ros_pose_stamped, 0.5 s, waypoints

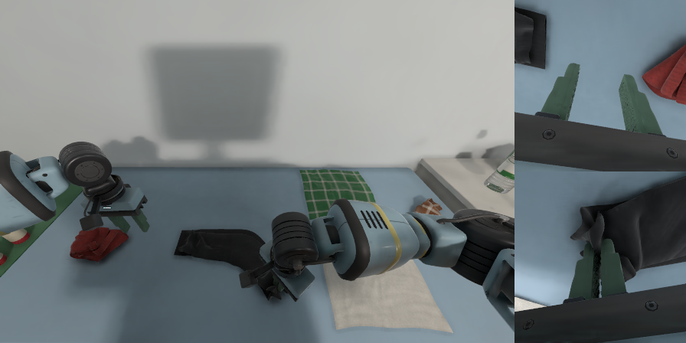R 378 -54 831, 4 3 -100, 77 63 5, 5. L 488 320 899, 0 -5 -100, 0 100 -5, 42. Base. Head 0 40. Camera 193 0 1336, 77 0 -64, 0 -100 0
right_pose: {position: {x: 0.3779, y: -0.0543, z: 0.8306}, orientation: {x: 0.428, y: 0.903, z: 0.022, w: 0.012}}
right_gripper: {position: 0.0045}
left_pose: {position: {x: 0.4884, y: 0.3197, z: 0.8991}, orientation: {x: 0.001, y: -1.000, z: 0.025, w: 0.001}}
left_gripper: {position: 0.0421}
base: {forward: 0.0000, left: 0.0000, turn_left: 0.000}
head: {pan: 0.001, tilt: 0.698}

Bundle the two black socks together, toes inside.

right_pose: {position: {x: 0.4078, y: -0.0186, z: 0.8742}, orientation: {x: 0.359, y: 0.933, z: -0.024, w: -0.007}}
right_gripper: {position: 0.0029}
left_pose: {position: {x: 0.4883, y: 0.3198, z: 0.8991}, orientation: {x: 0.001, y: -1.000, z: 0.025, w: 0.001}}
base: {forward: 0.0000, left: 0.0002, turn_left: 0.000}
